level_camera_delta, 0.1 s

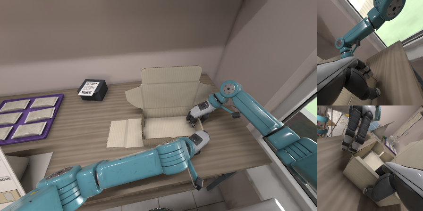R 175 530 361, 0 100 0, -100 0 -9, 3, tips 15 35 123, 21 53 125, 3 53 124. L 154 490 226, 20 96 19, -69 28 -66, 40, tips 15 -19 125, 21 -74 126, 4 -74 125. Base. Head -11 48. Camera 557, 0 74 67, 100 0 0

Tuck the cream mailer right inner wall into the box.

R500500500500500500497t505534482i497475486m502490495 L500499503500500500501t500500500i500500500m500500500 B500500500 E500500
